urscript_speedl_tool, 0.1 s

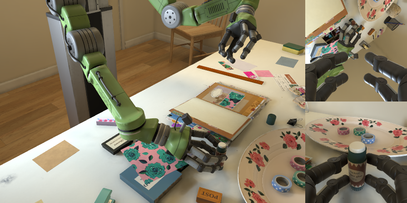R 179 501 517, 94 30 -19, -19 -2 -98, 20, tips 19 -16 146, 18 20 147, -18 20 147, -18 -18 146. L 250 305 754, -33 53 -78, 50 -61 -62, 24, tips 19 20 147, 18 -20 146, -18 -20 146, -18 20 147. Camera 541, 0 53 85, 100 0 0

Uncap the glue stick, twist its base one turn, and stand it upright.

speedl(in_tool([-0.003, 0.000, 0.004, 0.00, 0.00, 0.00]), a=5) # right
rq_move(212) # right
set_thumb([0.000, -0.011, -0.009]) # right
set_index([0.000, 0.016, -0.001]) # right
set_middle([0.000, 0.018, -0.002]) # right
set_ring([0.000, -0.016, -0.002]) # right
speedl(in_tool([0.000, 0.000, 0.000, 0.00, 0.00, 0.00]), a=5) # left
rq_move(207) # left
set_thumb([0.000, 0.000, 0.000]) # left
set_index([0.000, 0.000, 0.000]) # left
set_middle([0.000, 0.000, 0.000]) # left
set_ring([0.000, 0.000, 0.000]) # left
